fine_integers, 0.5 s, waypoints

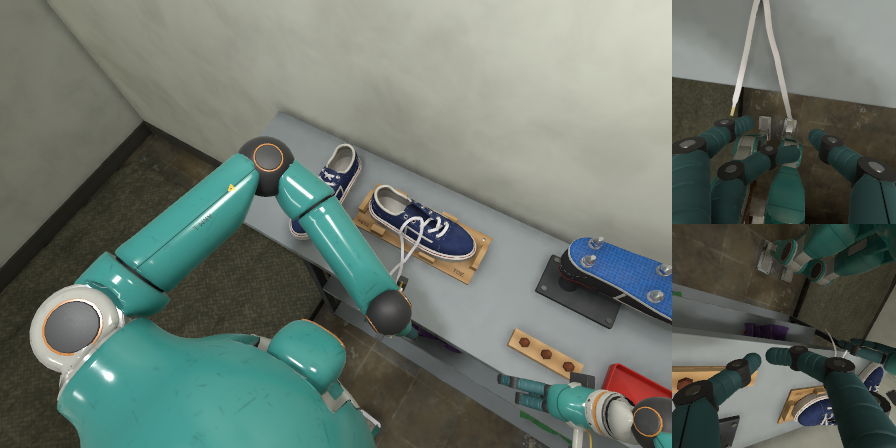R 304 -319 906, -3 47 -88, -36 82 44, 30, tips 0 -32 146, 12 -8 133, -12 37 146. L 299 -54 822, 11 6 -99, 8 -100 -5, 32, tips 0 34 146, 12 -38 147, -12 8 133. Base. Camera 144 -131 1693, 31 31 -90, 54 -84 -10
30435,-31855,90570,-5637,29386,7353,2969,0,-3215,14557,1151,-817,13340,-1151,3744,14646,29915,-5441,82205,-30818,-1240,-1696,3170,0,3398,14555,1151,-3790,14679,-1152,826,13267,0,0,0

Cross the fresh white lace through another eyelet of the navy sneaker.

30432,-31855,90563,-5634,29384,7358,2934,0,-3166,14589,1151,-840,13323,-1151,3803,14649,29123,-6289,77108,-30041,-4194,-1959,3138,0,3424,14551,1151,-3723,14639,-1151,788,13304,3,-2,-1
